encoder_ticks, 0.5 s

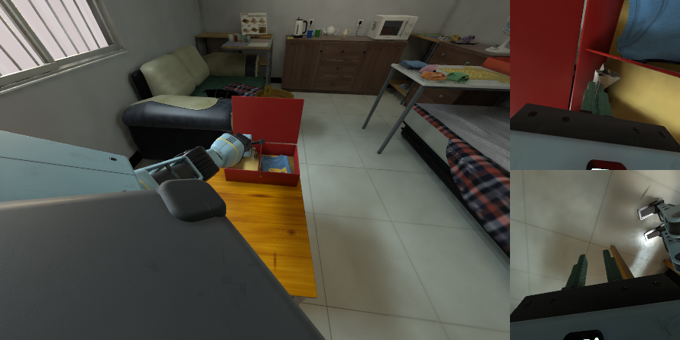R joints 125 51 -125 113 79 -59 -10, 446 -271 688, 0 1 -100, -96 27 0, 30. L joints 77 36 -21 26 25 -29 119, 666 669 638, 58 43 -69, -49 -49 -72, 3. Torso joints 331. Base. Head 50 45. Camera 191 62 1234, 45 54 -71, 77 -64 0
3473,2629,626,3328,2943,1382,1930,30,2927,2461,1812,2349,2327,1718,3405,3,331,0,0,2048,2617,2560

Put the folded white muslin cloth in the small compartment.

3474,2630,626,3329,2943,1381,1930,30,2797,2507,1793,2584,2257,1602,3587,1,331,0,0,2048,2615,2561
